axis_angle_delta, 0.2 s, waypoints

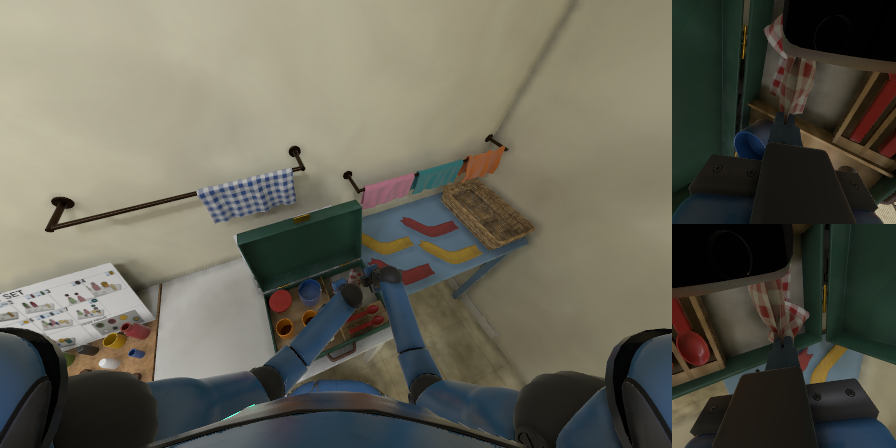R 553 -119 111, 39 23 -89, 80 39 45, 2. L 498 -9 114, 42 16 -89, -81 -39 -45, 2. Base. Head 0 50. Camera 151 0 982, 62 0 -78, 0 -100 0

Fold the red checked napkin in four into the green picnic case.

right position: -1.1 -0.4 -1.1; rotation: -0.46 0.65 -0.60 1.6; gripper: 0.0
left position: -0.7 -0.3 -1.1; rotation: -0.32 0.81 -0.50 1.5; gripper: 0.0
base: 0.0 0.0 0.0
head: -0.1 0.0
